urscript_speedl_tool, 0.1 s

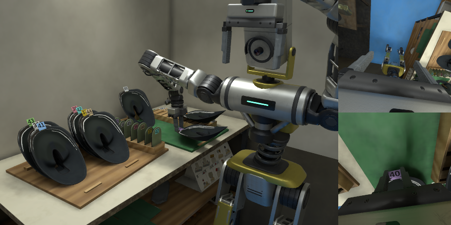R 56 575 1467, 8 99 -7, 63 0 78, 31. L 184 97 672, 0 100 0, -78 0 63, 110. Base. Camera 628, 0 31 95, 100 -1 0

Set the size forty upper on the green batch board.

speedl(in_tool([0.015, 0.000, 0.024, 0.00, 0.00, 0.00]), a=5) # right
rq_move(255) # right
speedl(in_tool([0.000, 0.000, 0.000, 0.00, 0.00, 0.00]), a=5) # left
rq_move(0) # left
set_base([0.000, 0.000, 0.00])
